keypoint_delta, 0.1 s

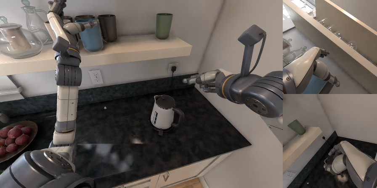R 173 223 336, -61 49 62, 76 14 63, 21, tips 15 22 124, 15 72 126, 6 43 75, -10 40 66, -21 39 59. L -201 40 455, 44 -35 82, 81 56 -20, 96, tips 15 12 123, 21 -106 124, 4 -106 125, -13 -107 122, -28 -104 102. Camera 707, 0 66 75, 100 0 0

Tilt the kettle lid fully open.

R490526528504512496512510502t500500500i500500500m500500500r500500500l500500500 L519502498472482524458499497t500500500
